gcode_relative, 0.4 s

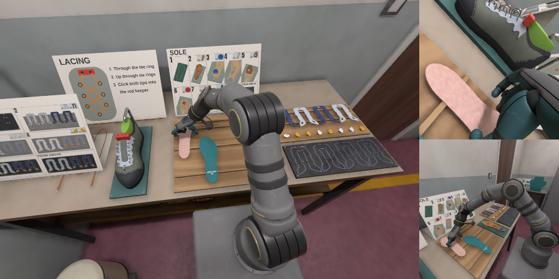R 484 199 44, 0 0 -100, 1 100 0, 35, tips 12 7 94, 12 72 95, 5 37 62. Base. Camera 13 151 647, 59 -7 -80, -12 -99 0

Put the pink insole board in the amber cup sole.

G91 G1 X-0.3 Y2.7 Z-3.8 A0.0 B0.0 C0.0 S34.6
